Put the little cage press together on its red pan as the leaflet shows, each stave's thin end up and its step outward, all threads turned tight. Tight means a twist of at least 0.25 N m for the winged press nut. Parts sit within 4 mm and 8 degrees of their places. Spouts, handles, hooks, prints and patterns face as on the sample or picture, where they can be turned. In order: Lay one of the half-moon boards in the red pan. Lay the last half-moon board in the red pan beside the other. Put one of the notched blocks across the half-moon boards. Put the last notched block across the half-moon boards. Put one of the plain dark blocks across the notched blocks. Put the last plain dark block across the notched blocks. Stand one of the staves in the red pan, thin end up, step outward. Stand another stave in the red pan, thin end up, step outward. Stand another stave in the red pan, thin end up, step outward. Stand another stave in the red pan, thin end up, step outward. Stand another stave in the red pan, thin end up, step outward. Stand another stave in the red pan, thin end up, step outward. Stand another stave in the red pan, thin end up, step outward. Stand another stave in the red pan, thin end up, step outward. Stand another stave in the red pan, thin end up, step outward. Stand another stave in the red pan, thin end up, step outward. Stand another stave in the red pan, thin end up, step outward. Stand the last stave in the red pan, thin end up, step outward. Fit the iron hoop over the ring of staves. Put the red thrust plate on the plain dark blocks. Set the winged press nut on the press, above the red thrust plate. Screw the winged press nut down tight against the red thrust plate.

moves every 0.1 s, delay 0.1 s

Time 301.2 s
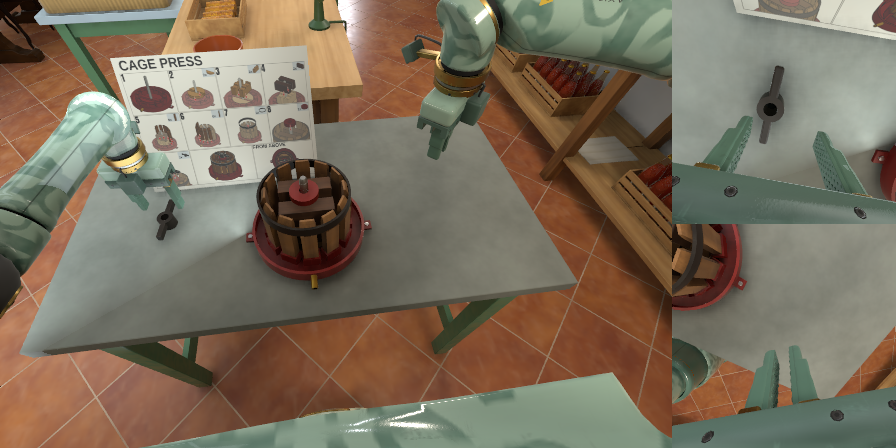C555 R542590349507600507562490578013e597530303 L402633353500600499600500504066e400573282

L496511501
hold
hold
hold
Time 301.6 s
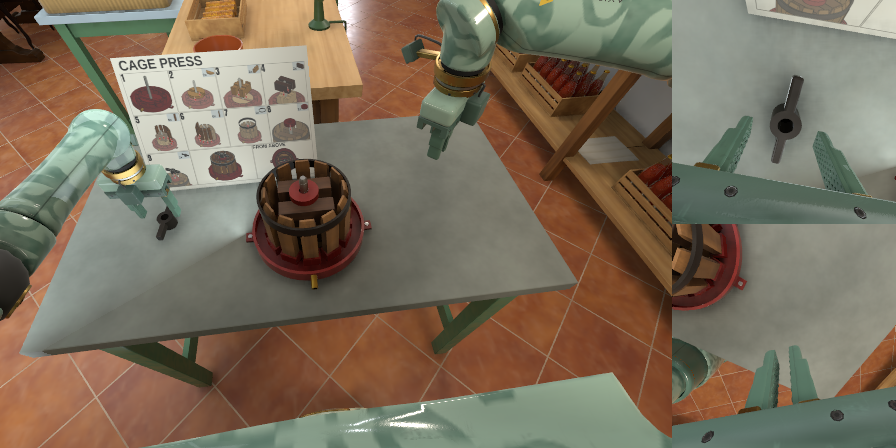C555 R542590349507600507562490578013e597530303 L400637354500600500600500504066e401573282

hold
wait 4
L501504500500500500494
L501509501
L501515501500500499500
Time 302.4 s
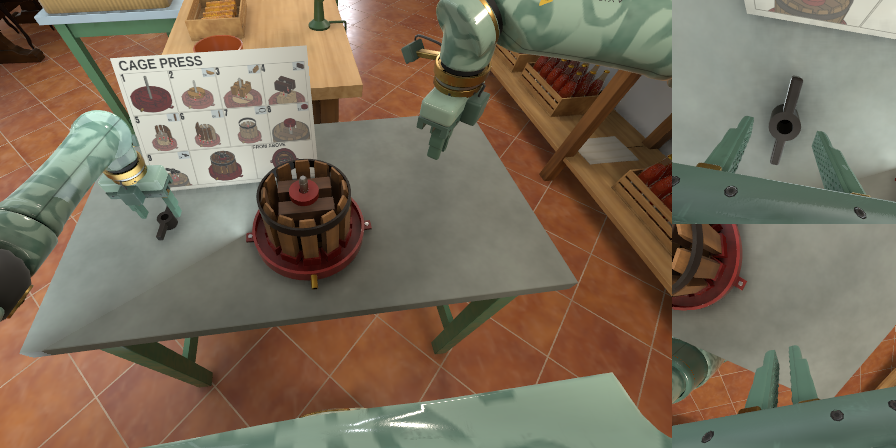C555 R542590349507600507562490578013e597530303 L400639354500600500600500504060e401573282

L501518500
L501516500
L500510500
hold
